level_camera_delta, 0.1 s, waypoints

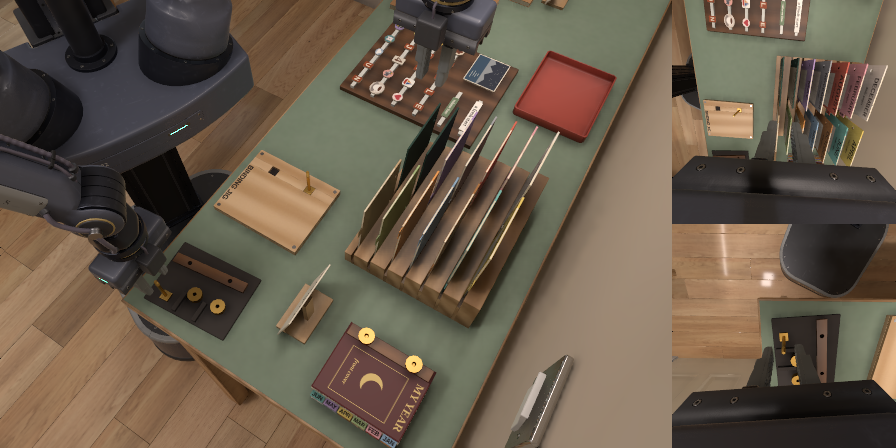R -294 773 339, 0 100 0, 45 0 90, 28. L 126 542 540, 0 100 0, 85 -1 -53, 18. Base. Camera 1654, -1 87 49, 100 1 0

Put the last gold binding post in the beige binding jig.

R501520500500498500500 L500500500 B500499499
